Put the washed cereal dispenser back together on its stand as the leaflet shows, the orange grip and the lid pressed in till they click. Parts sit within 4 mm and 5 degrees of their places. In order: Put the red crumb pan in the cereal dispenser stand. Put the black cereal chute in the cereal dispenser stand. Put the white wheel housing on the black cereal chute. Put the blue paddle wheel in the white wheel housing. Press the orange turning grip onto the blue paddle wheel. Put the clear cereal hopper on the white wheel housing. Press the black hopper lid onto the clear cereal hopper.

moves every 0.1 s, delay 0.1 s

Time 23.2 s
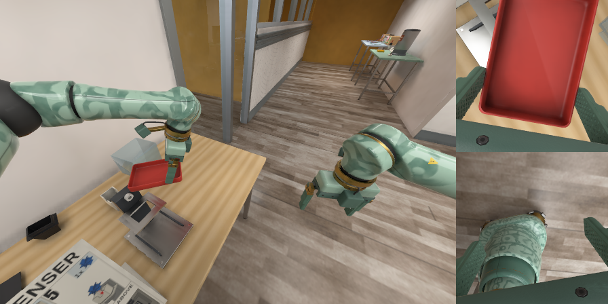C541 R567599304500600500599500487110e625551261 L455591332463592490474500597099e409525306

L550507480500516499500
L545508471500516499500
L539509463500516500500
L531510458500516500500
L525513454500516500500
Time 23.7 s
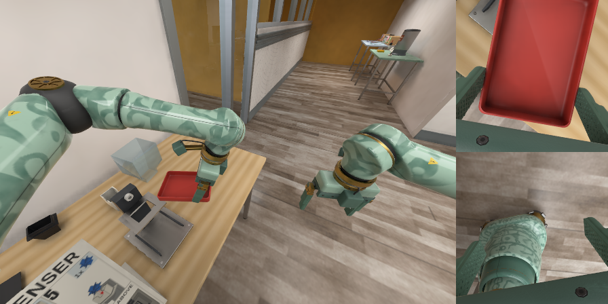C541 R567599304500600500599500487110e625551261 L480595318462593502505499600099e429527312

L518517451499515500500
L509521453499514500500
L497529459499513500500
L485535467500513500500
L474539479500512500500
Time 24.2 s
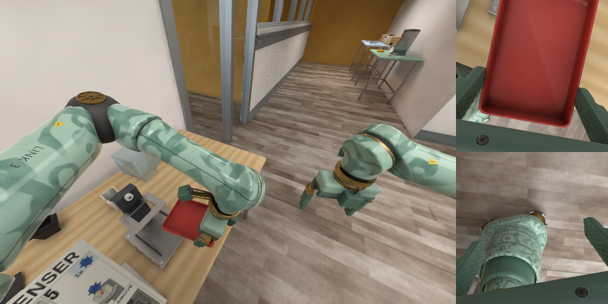C541 R567599304500600500599500487110e625551262 L484607295464593512532500595099e440534314

L467541491499511500500
L463540501499509500500
L461538508500506500500
L460535512
L462532515
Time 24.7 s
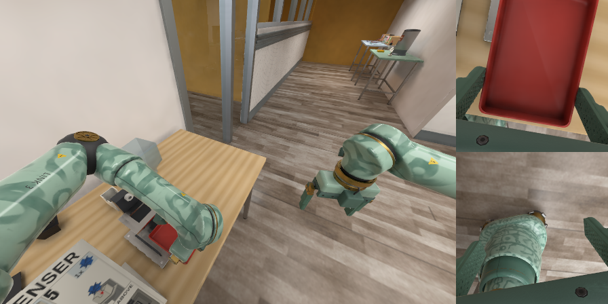C541 R567599304500600500599500487110e625551261 L466629293467593517547500588099e423553311

L472523513
L481515509
L491506505
hold
hold
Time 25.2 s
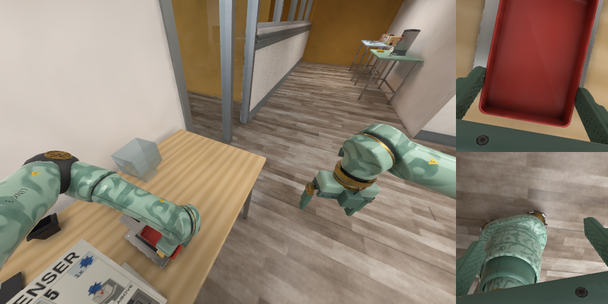C541 R567599304500600500599500487110e625551261 L455638298467593518547500588099e407561303

hold
L497503501
L493507504500500501500
L491510505
L490512505
L488511506
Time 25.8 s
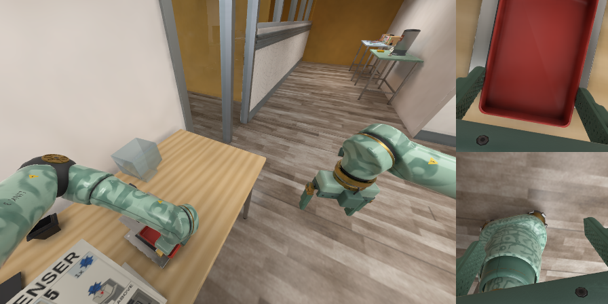C541 R567599304500600500599500487110e625551261 L452642300467593517547500588099e406562302

L487509506
L489505505
L492502504
L494500503
L496500502
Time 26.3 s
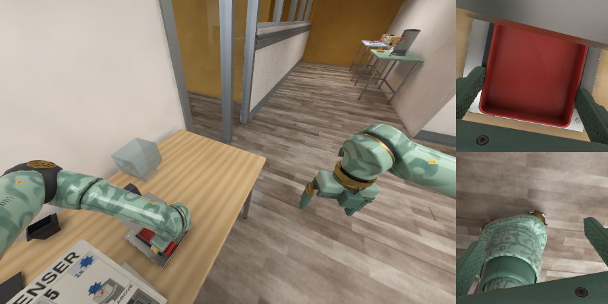C541 R567599304500600500599500487110e625551262 L447645303467593518547500588099e400563298

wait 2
L499500500
hold
L499501500500500501511
hold
L500499499
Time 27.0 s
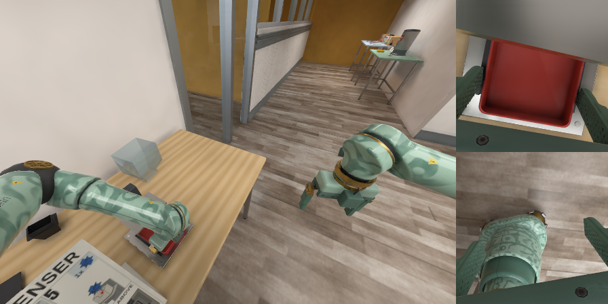C541 R567599304500600500599500487110e625551261 L446645303467593518547500588110e399563298

L503491497
L507480496
L512463497
L515451498500497500478
L514448503500485499500
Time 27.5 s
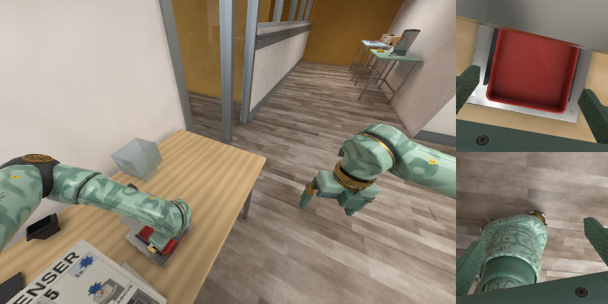C541 R567599304500600500599500487110e625551261 L449637302467593518547500588110e401558300

L510452507499472498500
L506457512499465498500
L502461516499463498500
L498465520500463498500
L495470521501464498500
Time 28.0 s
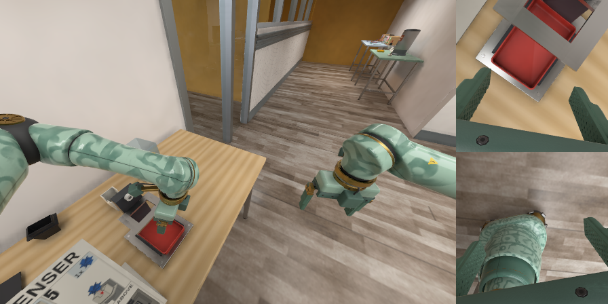C541 R567599304500600500599500487110e625551261 L453612307465594500501500600088e404539304

L491474522501464497500
L488477522501464497500
L484480521501464498500
L481483520501464499500
L477487518502464499500
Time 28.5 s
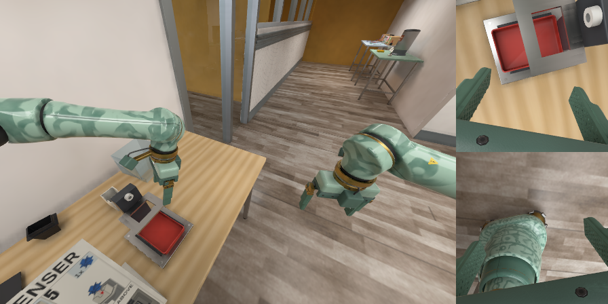C541 R567599304500600500599500487110e625551261 L448599319476595481437500578088e397529300

L474491515503465499500e481493484
L472494511502465499500
L472495509502464499500
L471498507503464500500
L470499505503465501500
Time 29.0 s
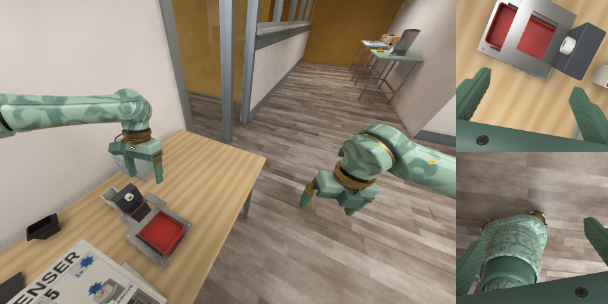C541 R567599304500600500599500487110e625551261 L434594326495596473402501520088e387526291

L471500504502465500500
L471501503502465500500
L470503502502465501500
L470503502502465502500
L471503501502465502500
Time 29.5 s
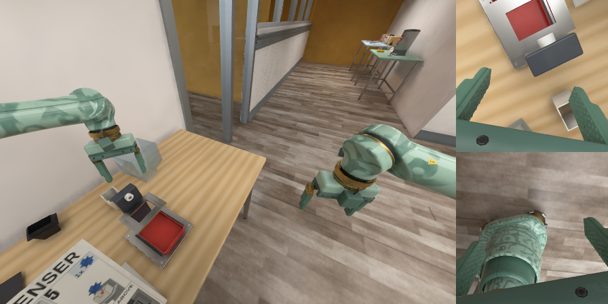C541 R567599304500600500599500487110e625551261 L418595329511597480411500455088e376530278

L470504500502464502500
L470504499502464502500
L470504499502464502500
L470505499501465502500
L469505498500465503500
